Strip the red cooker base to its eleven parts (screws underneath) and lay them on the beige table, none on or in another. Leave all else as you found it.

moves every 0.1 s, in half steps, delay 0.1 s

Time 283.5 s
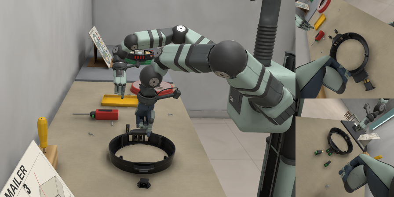C519 R474618589500600502507502400000t518537568i515540604m505537562r492534555e538551620 L504615489509592462532461413000t518463567i515462604m505463562r491466556e551540443

R458516571e461554459 L510462475511464510500i500499500
R461516563500500500500i500501500e457568452 L510462475510466511500i499500500
R472512544 L510464475509466509500i499500500
R484506527 L510464475511466508500i500499501
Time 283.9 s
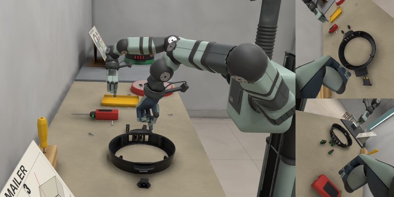C519 R465622604500600500507500400000t518537568i515540604m505537562r492534555e530562613 L506606484510595472557471423000t518463567i515462604m505463562r491466556e560539433

R493502514i500498500 L511462477511466510500i500498501
L513462476511466510500
L512464474511466510500
Ri500501500 L510464475511466510500
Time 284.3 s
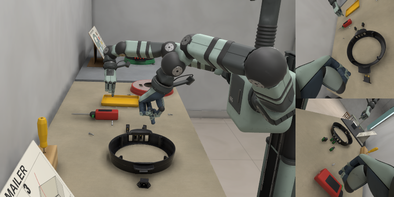C519 R463623607500600500507500400000t518537568i515539604m505537562r492534555e528568610 L508598479509598483577482439000t518463567i515460605m505463562r491466556e569540426

L510464475509466509500
L511462477509466509500
L511462477511466510500
L511464477511468510500
